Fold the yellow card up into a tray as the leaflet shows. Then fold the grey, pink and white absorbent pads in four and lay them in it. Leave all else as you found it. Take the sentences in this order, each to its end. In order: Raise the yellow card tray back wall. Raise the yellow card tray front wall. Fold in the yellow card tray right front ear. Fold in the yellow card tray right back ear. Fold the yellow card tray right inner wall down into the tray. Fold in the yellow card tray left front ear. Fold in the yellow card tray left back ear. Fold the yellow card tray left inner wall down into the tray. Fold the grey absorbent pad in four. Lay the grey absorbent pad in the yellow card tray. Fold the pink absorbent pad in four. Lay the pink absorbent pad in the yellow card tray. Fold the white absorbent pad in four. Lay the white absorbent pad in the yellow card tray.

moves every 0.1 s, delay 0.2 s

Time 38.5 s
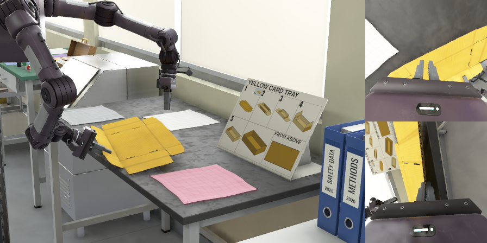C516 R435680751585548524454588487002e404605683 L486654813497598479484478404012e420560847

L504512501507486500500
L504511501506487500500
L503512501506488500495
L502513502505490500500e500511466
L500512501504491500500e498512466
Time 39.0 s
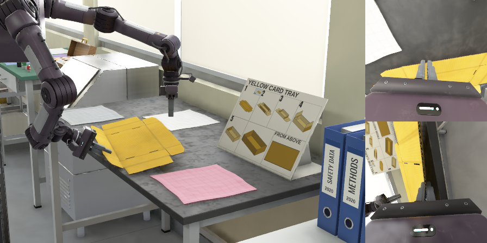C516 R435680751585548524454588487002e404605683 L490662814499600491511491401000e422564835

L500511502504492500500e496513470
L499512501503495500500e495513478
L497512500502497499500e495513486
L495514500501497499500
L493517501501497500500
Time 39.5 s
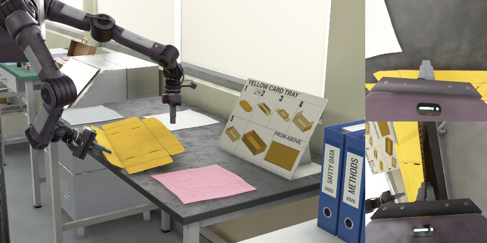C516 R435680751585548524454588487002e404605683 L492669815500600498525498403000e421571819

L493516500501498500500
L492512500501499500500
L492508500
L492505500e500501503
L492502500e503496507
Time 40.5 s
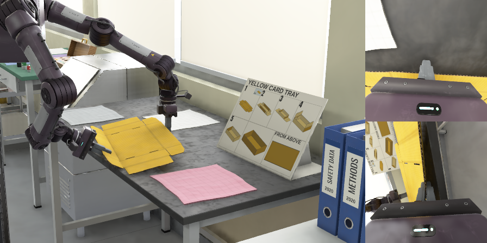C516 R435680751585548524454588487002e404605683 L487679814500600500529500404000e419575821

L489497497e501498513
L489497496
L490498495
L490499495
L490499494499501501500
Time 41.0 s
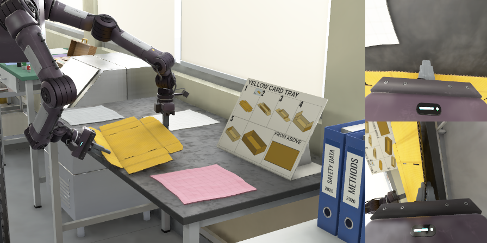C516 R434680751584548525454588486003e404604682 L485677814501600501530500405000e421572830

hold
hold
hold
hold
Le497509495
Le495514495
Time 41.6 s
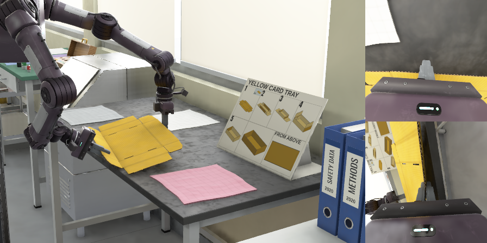C516 R434680751584549525453587486003e404604682 L484676813501600501529500404000e421571833

Le495513495
Le495512495
Le495512495
hold
Le496510497
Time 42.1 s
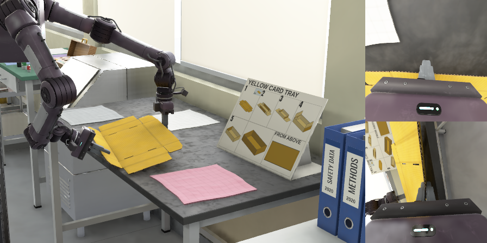C516 R433680750584549525453587486003e404604682 L484676813501600501529500404000e419575832

hold
Le495511498
Le493513499
Le493513499
hold
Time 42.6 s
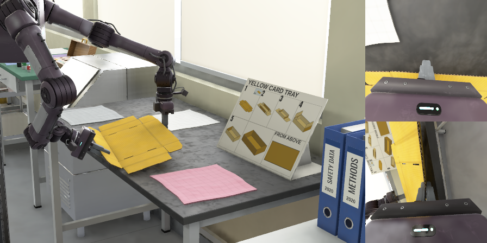C516 R433680750584549525453587486003e404604682 L484676813501600501529500404000e417580833

Le493512500
Le491515501
Le492514499
Le491514498
Le490515498
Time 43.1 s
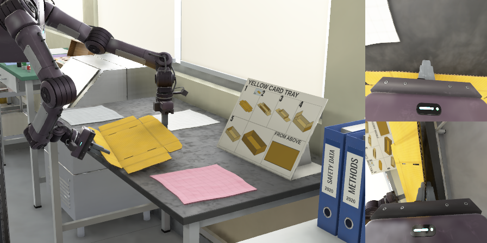C516 R433680750584549525453587486003e404604682 L484676813500600501529500404000e414586835

Le489516497
Le489516495
Le488516494
Le487516493
Le487516492
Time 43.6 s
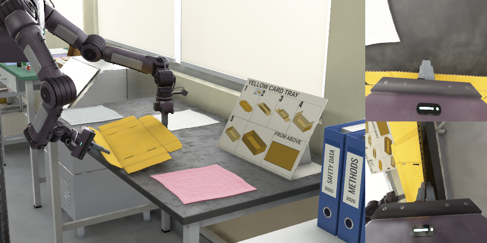C516 R433680750584549525453587486003e404604682 L484676813500600501529500404000e408594834

L496504495e491510492
L501504497
L506503500
L510503503
R501499502501501500500 L510502504
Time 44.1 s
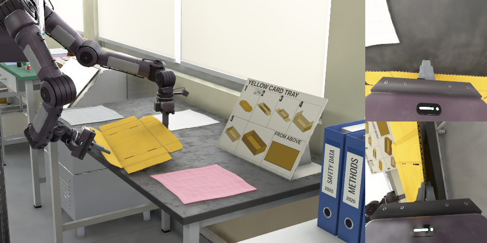C516 R434680751584548524453587487003e404604682 L485677814500600500529500404000e404599831

R499499501500500502500e498498493 L508500503
R499498501499500505500e498494487 L504499502500500499500
R499498500498500509500e499490483 L501500501
R500498501497500511500e499487480
R501498501497500513500 L498500500
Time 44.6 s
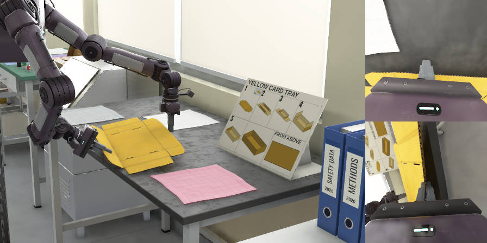C516 R435680751582553523449585486002e403604680 L490678815500600500529500404000e410593830

R501498501497500515500 L498501500
R501498502497500515500
R501498502496500515500 L499501500
R501498502496499515500 L498501501
R500499502497499515500e481499484 L498501501
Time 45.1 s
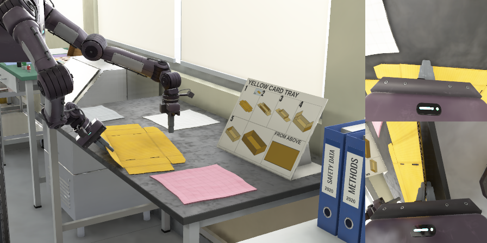C516 R436678752565574517428567480003e405594670 L490679815500600500529500404000e410592830

R500499502497499514500 L497501501
R500500501497500513500
R500500501497500513500 L498500501
R500501501496500514500 L498501501
R501501500496500515500
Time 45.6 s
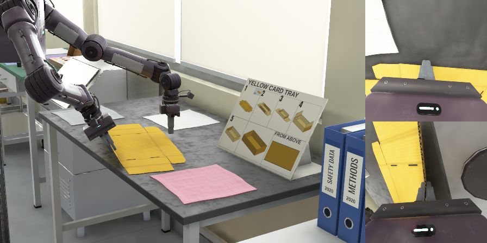C516 R438677753543590511414544476002e397595664 L490680815500600500529500404000e410592830

R502501500496500515500 L498500501
R502501501496500515500 L498501501
R501501503497499514500e521509534
R501500507498499512500e540488519
R500501505498499509511e550470505
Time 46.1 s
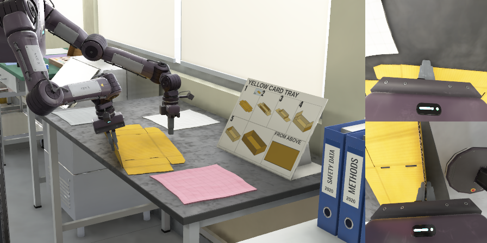C516 R439676752518598503405518473002e394609680 L490681816500600500529500404000e410592829

R500501499498500506500e538471499
R500501496499500503528
R501501498e508493500
R501500502500499500531e509493502
R503499504500500500500e509494504
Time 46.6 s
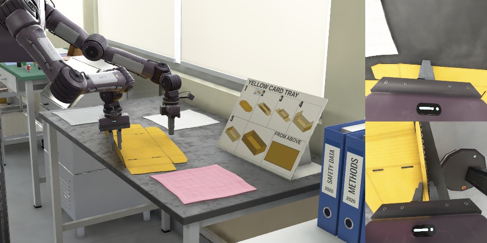C516 R440677753506600500404506473022e411600684 L490681816500600500529500404000e410592829

R503500505500500501518e509495506
R504500507500499502500e510495509
R505501509500499503515e511496512
R505501510500499503500e511496513
R504501510500499503505e511496514
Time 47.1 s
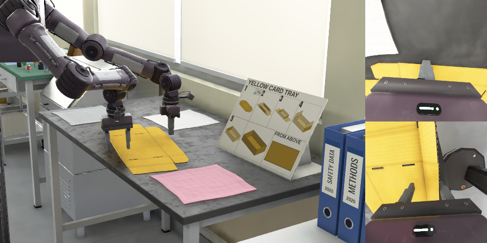C516 R443677755504600500404504472069e416596686 L490681816500600500529500404000e410592829

R503502510500500502500e509496513
R503503510500500501500e508496512
R501505509e507497511
R499506510e506498511
R497506509
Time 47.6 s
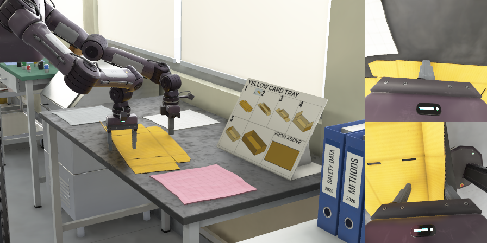C516 R445679761500600500404500471080e421594692 L490681816500600500529500404000e410592829

R497506509
R497507506
R498506503
R498505502
R498504501
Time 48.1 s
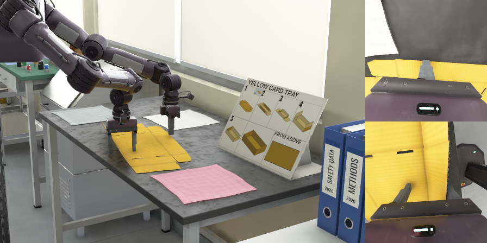C516 R444683765500600500404500471080e422595697 L490681816500600500529500404000e410592829

R498506501
hold
R498506501
hold
hold
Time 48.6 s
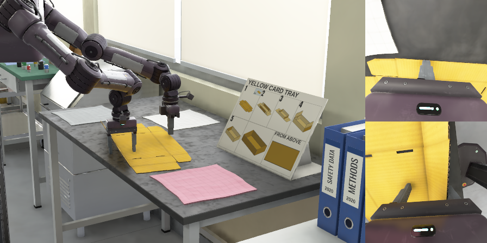C516 R444684765502600500404502471079e422595697 L490681815500600500529500404000e410592829

hold
hold
L499499501
L499499502
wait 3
L499498501
Re502503504 Le501502500
Re502507503 Le500509502
Re503511502 Le499514503
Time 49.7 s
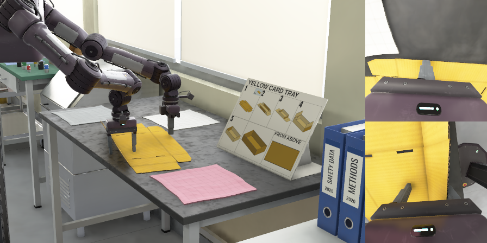C516 R445684765502600500404502472079e422595697 L490680816500600500529500404000e410592829

Re503513502 Le499517503
Re504513503 Le500517502
Re504513503 Le501516501
Re503512503 Le501514500
R497506500e502510503 L498500500e501510499
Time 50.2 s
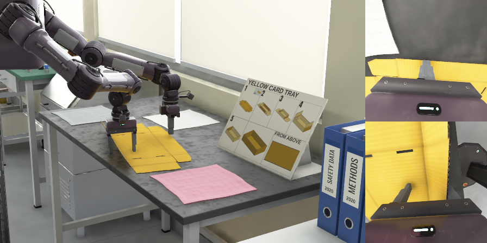C516 R445684766502600501404503472079e423600696 L490680816500600500529500404000e409600831

Re502506503 L498500500e502505499
hold
hold
hold
hold
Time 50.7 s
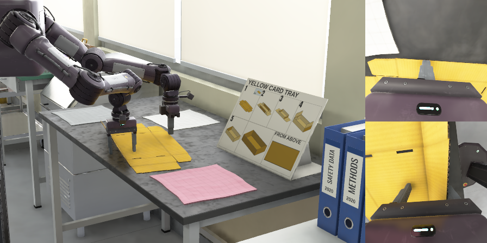C516 R445684766502600501404502472080e424604696 L490680816500600500529500404000e409606832

L505501500
L510501500500499500500
L511501500
L508502500500499500500
L504502501
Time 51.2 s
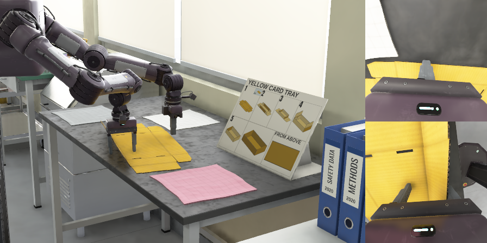C516 R445684766502600500404502472080e424604696 L493681816500600500530500405000e411603831

L500503501
L499504500
L498505500
L498503500
L498502500
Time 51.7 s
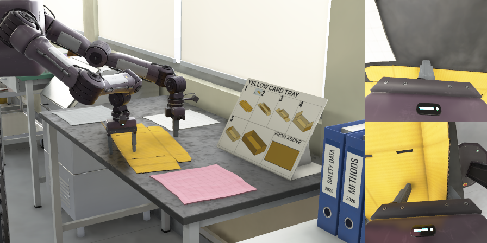C516 R445684766502600500404502472080e424604696 L495683816500600500531500405000e414599829

L498501500
L497501500
L496501500
L494501500
L493501499
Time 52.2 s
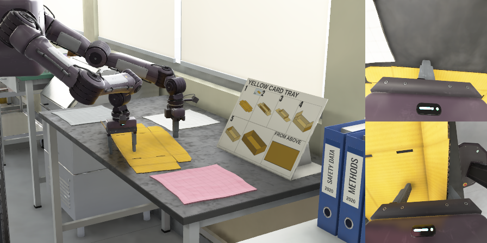C516 R445684766502600500404502472080e424604696 L495684816500600500531500405000e414599829

hold
L496501500
L496501500
hold
hold
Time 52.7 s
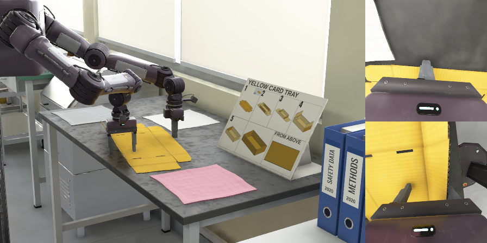C516 R445684766502600500404502472080e424604696 L494684815500600500531500405000e413601829

L497499500
L497497500
L497495500
L497493500
L496493500
L497492500
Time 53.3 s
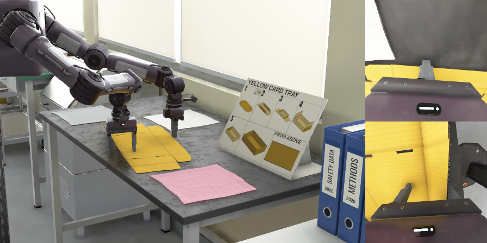C516 R445684766502600500404502472079e424604696 L493683815500600500531500405000e412602830

L497492500
L497491500
L496491500
L496490499
L495490499
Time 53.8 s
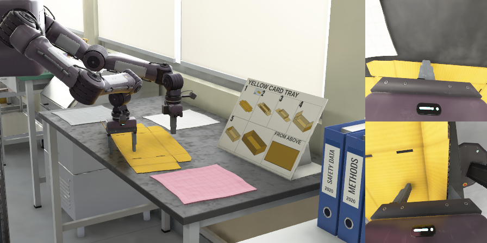C516 R445684766502600501404502472080e424604696 L492679815500600500531500405000e411603830

L494490499
L493491499
L493492498
L493492498
L493492498
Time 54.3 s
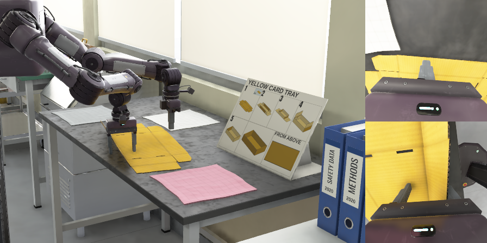C516 R445684766502600500404502472080e424604696 L490674814500600500531500405000e409606830

L491493498
L491494498
L491494498
L490495498
L491496497
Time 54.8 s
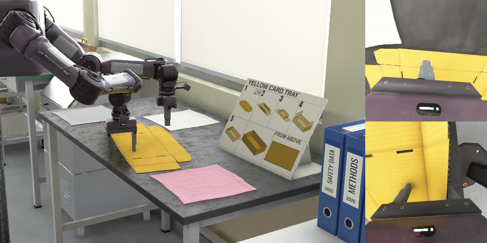C516 R445684766502600500404502472080e424604696 L486670813500600500531500405000e406610828

L491496497
L490497499
L490498498
L490499498
L490500498
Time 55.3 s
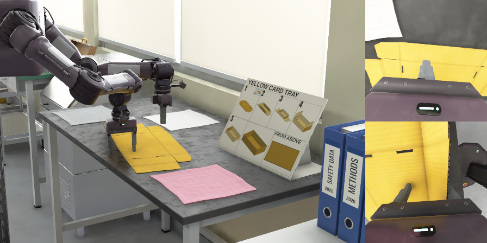C516 R445684766502600501404502472080e424604696 L481668811500600500530500405000e403613823

L490501498
L491502497
L491503498
L491504499
L491505498
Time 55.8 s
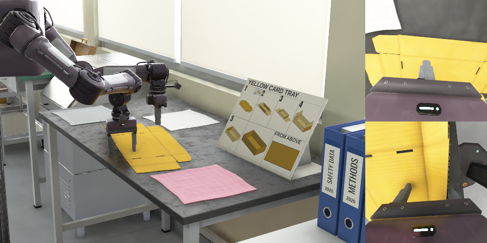C516 R445684766502600501404502472080e424604696 L476668810500600500531500405000e399617817

L491506498
L492507498
L492507498
L492507499
L493506499
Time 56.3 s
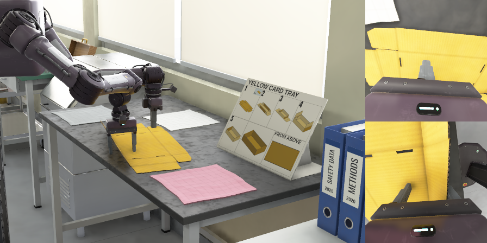C516 R445684766502600501404502472080e424604696 L472672808500600500530500405000e395620816

L494506499
L495505499
L495505500e494505505
L495505499e493505505
L496504500e495503504
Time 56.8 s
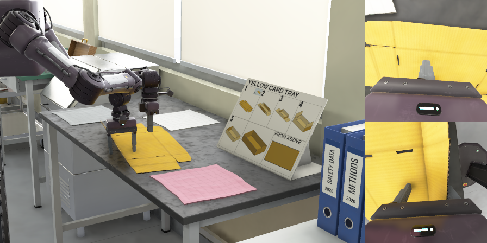C516 R445684766502600501404502472080e424604696 L469675807500600500530500405000e392622817

L497502500
L498501500
hold
hold
hold
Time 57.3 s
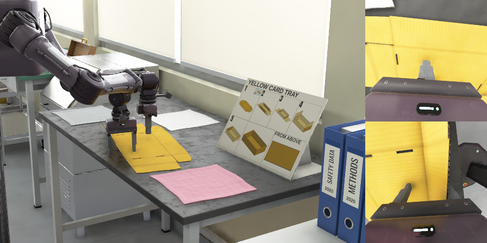C516 R445684766502600501404502472080e424604696 L467677807500600500531500405000e389624817

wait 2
Le494504502
Le489507502
Le490506502
Le492505503
Le492504503
hold
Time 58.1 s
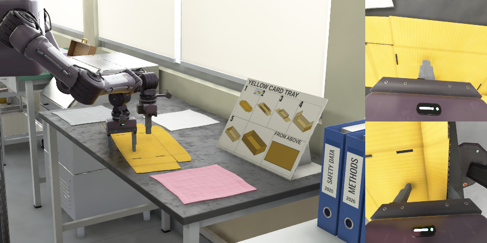C516 R445684766502600501404502472080e424604696 L467677807500600500531500405000e385626818

Le493504503
L501498500
L502495501
L504492502
L506491503
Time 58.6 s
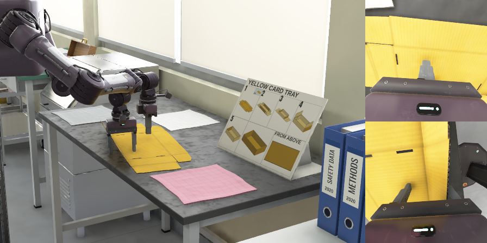C516 R445684766502600501404502472080e424604696 L467677807499600500530500405000e381629818

L508490503
L509490503
L511491504
L513492505
L513495505
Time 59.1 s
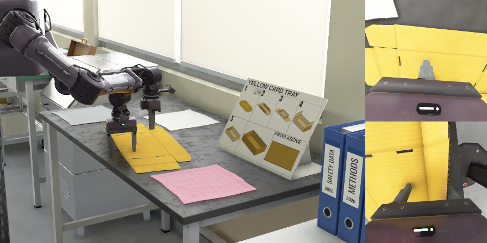C516 R445684766502600501404502472080e424604696 L471672808500600500530500405000e384627818

L514498505
L514499506
L514500506
L514501505
L514503505
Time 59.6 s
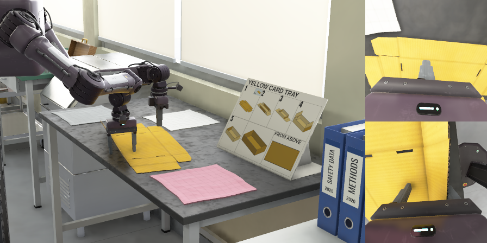C516 R445684766502600501404502472080e424604696 L479670811500600500531500405000e392622820

L513504505
L511505504
L508504503
hold
hold
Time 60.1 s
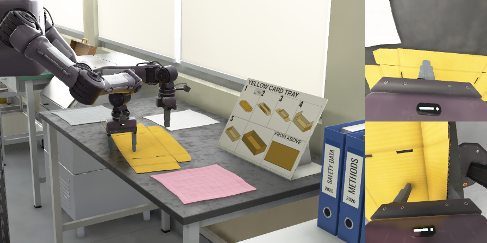C516 R445684766502600501404502472080e424604696 L486672813499600500531500405000e399617823

hold
hold
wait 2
L500500500
hold
hold
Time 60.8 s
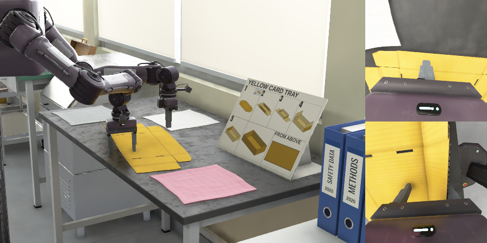C516 R445684766502600501404502472080e424604696 L487673814500600500531500405000e400616824

hold
L489502500500500500514
L478503499500500500532
L473503498
L472504498500500500540
L471506497500500500540
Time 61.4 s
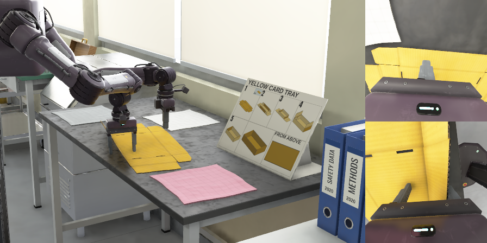C516 R445684766502600501404502472080e424604696 L483673813500600500530500405000e395620823

L470506497500500500540
L472506498500501500528
L476506498500501501519
L481506498500500501500
L486506498
